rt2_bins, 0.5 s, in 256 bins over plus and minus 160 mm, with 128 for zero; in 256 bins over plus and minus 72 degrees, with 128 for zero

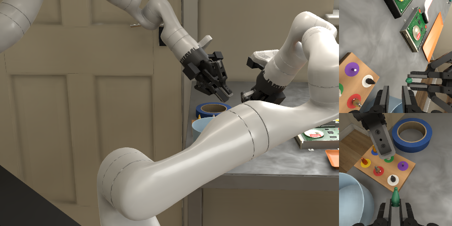R 700 -15 100, 2 61 -79, 99 -14 -8, 10. L 697 84 122, 20 -73 -66, 0 -67 74, 17. Camera -395 -948 633, 61 71 -36, 75 -66 -1

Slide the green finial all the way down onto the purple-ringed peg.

0 128 136 133 142 118 142 232 129 119 129 105 129 126 203
